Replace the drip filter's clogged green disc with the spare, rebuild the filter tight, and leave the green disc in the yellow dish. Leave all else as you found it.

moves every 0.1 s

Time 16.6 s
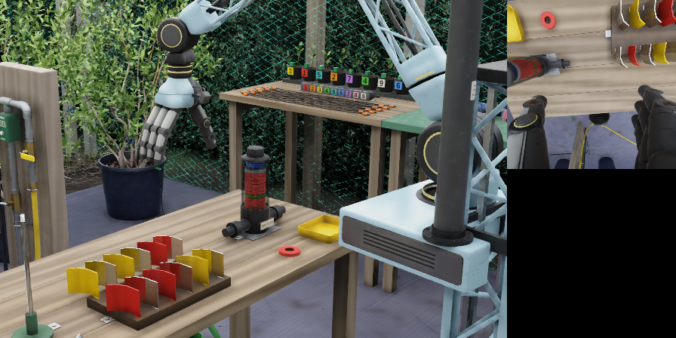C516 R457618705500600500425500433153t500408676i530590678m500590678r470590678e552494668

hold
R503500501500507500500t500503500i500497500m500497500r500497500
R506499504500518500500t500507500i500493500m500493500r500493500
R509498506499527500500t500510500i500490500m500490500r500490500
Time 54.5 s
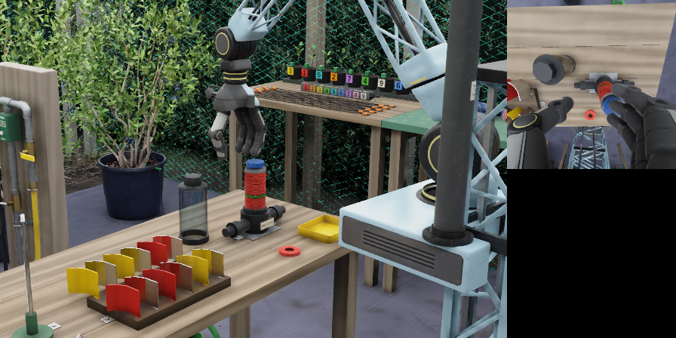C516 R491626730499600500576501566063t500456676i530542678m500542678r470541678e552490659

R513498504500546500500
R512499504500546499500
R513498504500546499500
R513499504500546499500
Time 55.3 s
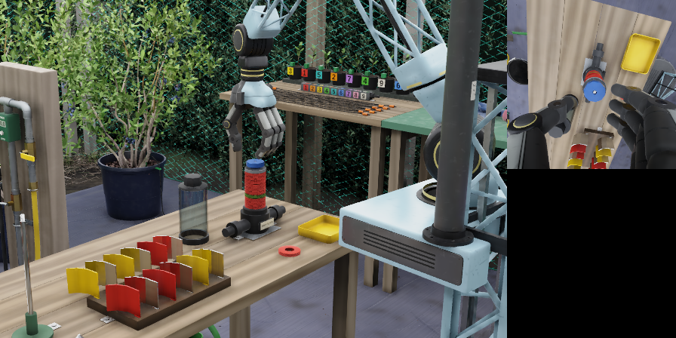C516 R501625733500600500581500442063t500456676i530542678m500542678r470541678e548490651

R509499503500534499500
R506499503500522500500
hold
hold
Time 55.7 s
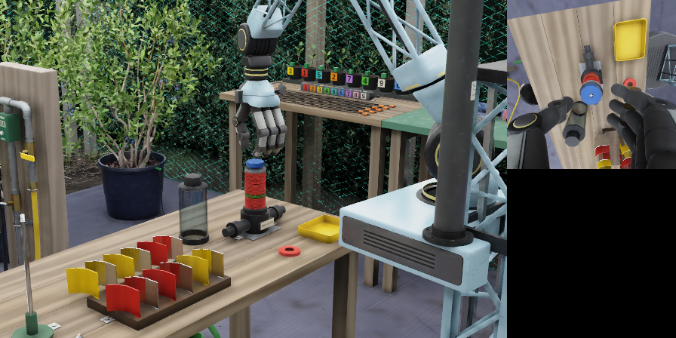C516 R503625734500600500563500423063t500456676i530542678m500542678r470541678e546490649

hold
hold
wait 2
R500507500
R500515500
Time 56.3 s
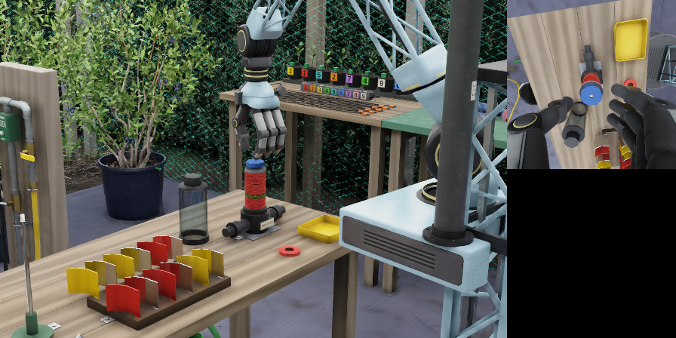C516 R503627734500600500564500423063t500456675i530542678m500542678r470541678e546491649

R500520501500499500500
R501520501t500501500i500499500m500498500r500499500
R501515500t500505500i500495500m500495500r500495500
R500511499t500508500i500492500m500491500r500492500
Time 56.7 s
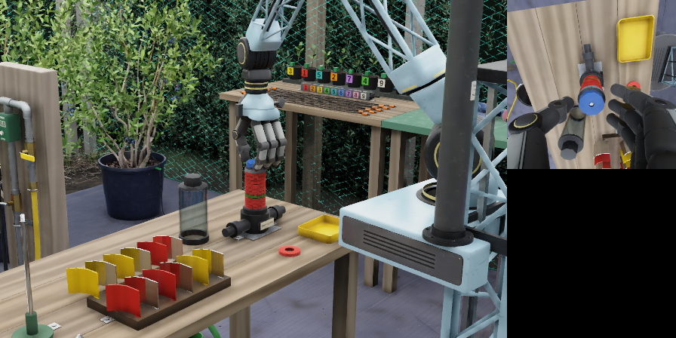C516 R503634734500600500564500424059t500458676i530540678m500539678r470539678e542493651

Rt500511500i500489500m500489500r500489500
Rt500512500i500488500m500488500r500489500
Rt500512500i500489500m500488500r500489500
Rt500504500i500489500m500500499r500489500
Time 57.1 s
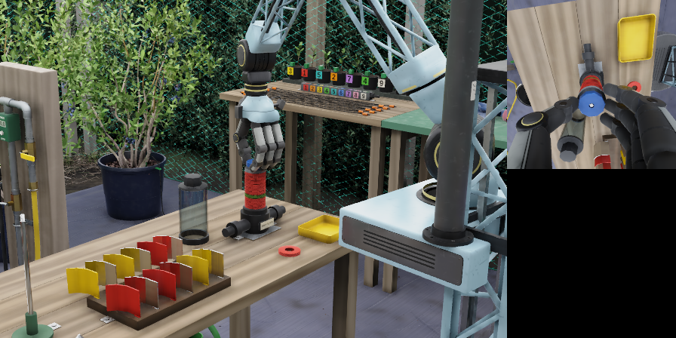C516 R503635734500600500564500424042t500467676i530527678m500531679r470526678e542494652

R500500501t500505499i500500499m500496499r500500499
Rt500514495i500498498m500490496r500498498
R499500501t500523491i500495497m500484495r500495497
R499500501t500525490i500492497m500483495r500492497
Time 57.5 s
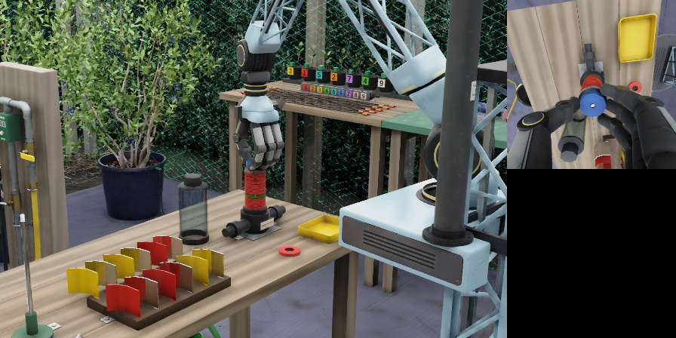C516 R503635735500600500564500423040t500470675i530522676m500533678r470521676e542494652

Rt500524491i500492498m500480495r500492498
R500499500500497500500t500522492m500478495
R500499500501480500500t500522492i500496500m500476494r500497500
R500499499501462500500t500522492m500475494r500498500e516493511
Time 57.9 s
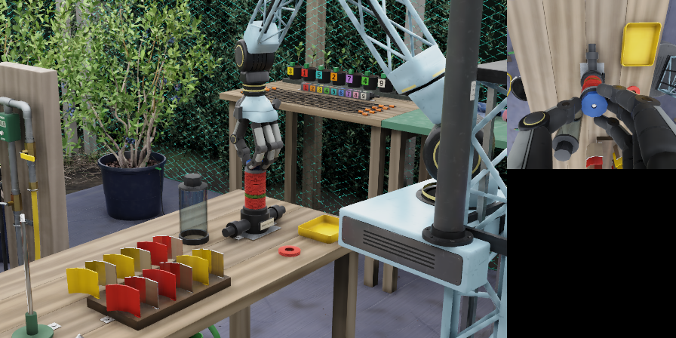C516 R502635735501600500577499437039t500472675i530517675m500534678r470516674e542494653

R500499499500452501500t500522492m500474493r500498500
R501499499500450501500
R501499499500450501500
R501499499500450501500
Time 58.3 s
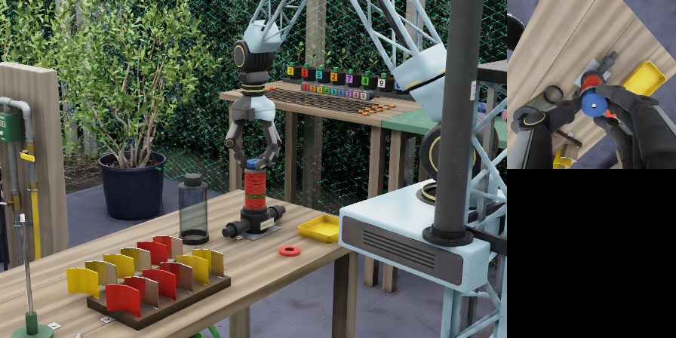C516 R502635734501600500600499503039t500472675i530516675m500535679r470515675e549492658

R501499500500450501500
R502499500500450501500
R502499500500451501500
R502499501500451502500
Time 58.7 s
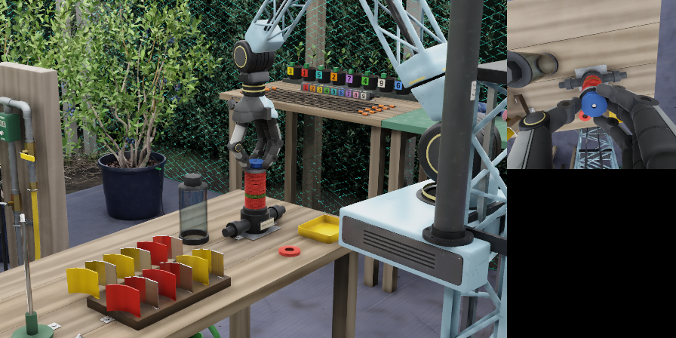C516 R502635733501600500579499561039t500472675i530516675m500534679r470515675e554490663

R501499501499450501500
R501499501499450501500
R501499502499451501500
R501499502500451501500t500523492i500498499m500474493r500498499
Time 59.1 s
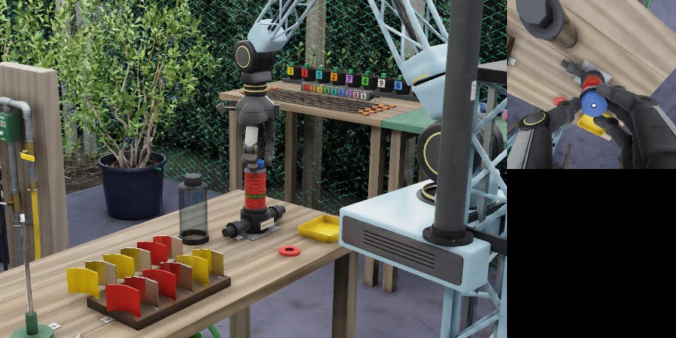C516 R503635733501600500511500599039t500472675i530516675m500534679r470515675e560490667

R500500502500452501500
R500499502499452501500
R500499502499452500500
R499500502499452500500
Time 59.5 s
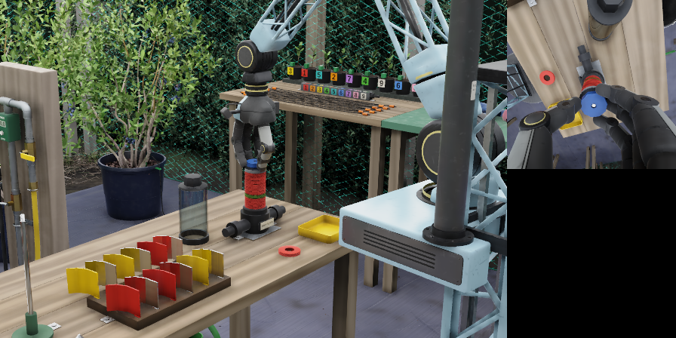C516 R504635734500600501445500584039t500472675i530515675m500534679r470515674e565489672

R499500501499452500500
R499500501499452500500
R499500501499452500500
R499500501499451500500
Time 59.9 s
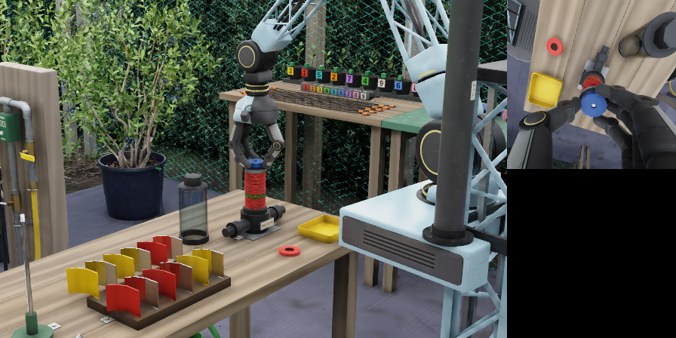C516 R504635734500600500404500530039t500472675i530515675m500534679r470515674e570490676

R498500501499450500500
R498500500499450500500
R498500500500451500500
R498500499500451500500
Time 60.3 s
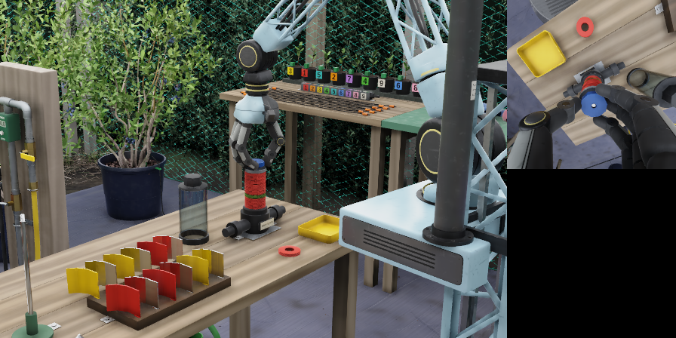C516 R504635735500600501408500460039t500472675i530515675m500534679r470514674e575491682

R498500499500450500500
R498500499499450500500e515506518
R498500498499450500500
R498500498500450500500
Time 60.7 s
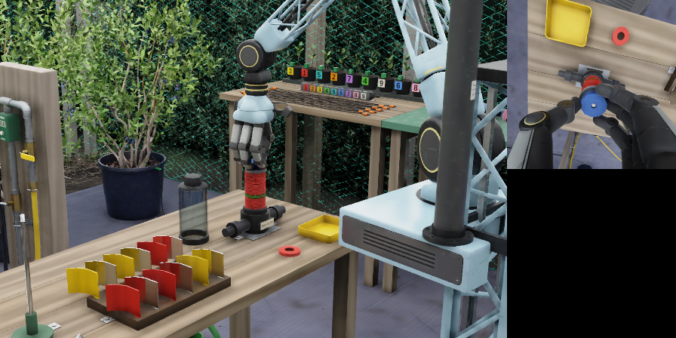C516 R503635735500600500458500409039t500472675i530515675m500534679r470514674e581493688

R499500497500450500500
R499500497500450500500
R499500497500450500500
R500500497500450500500
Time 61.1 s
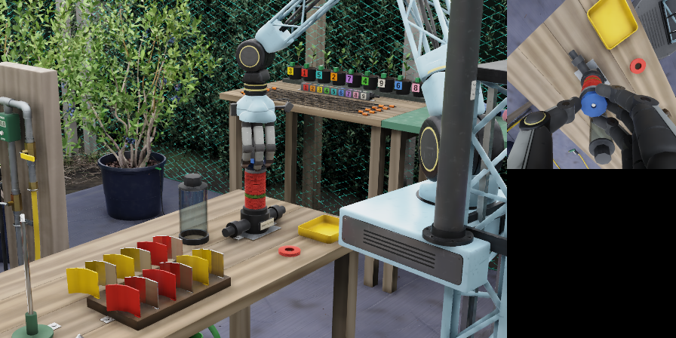C516 R503634735500600500528500404039t500472675i530515675m500534679r470514674e587496695

R500500497500450500500
R500500497500450500500
R501500497500450500500
R501500497500456500500
